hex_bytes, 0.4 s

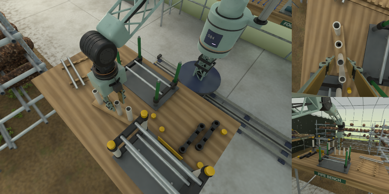R -142 645 365, 0 100 0, 69 0 72, 49. Camera 777, 1 85 53, 100 -1 0

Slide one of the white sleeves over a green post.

8007FF827800800800B96
